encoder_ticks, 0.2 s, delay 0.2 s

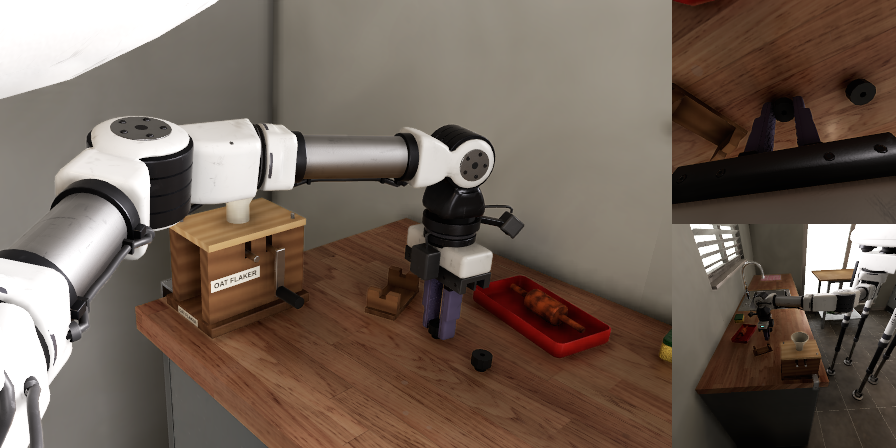R joints -19 97 96 72 81 87 -9, 836 -179 831, -1 -1 -100, -68 -74 1, 22. Torso joints 549. Base. Camera 102 -248 1261, 89 26 -38, 30 -95 5
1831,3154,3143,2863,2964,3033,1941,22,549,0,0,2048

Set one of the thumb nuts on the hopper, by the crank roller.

1822,3183,3128,2862,2942,3055,1872,0,549,0,0,2048
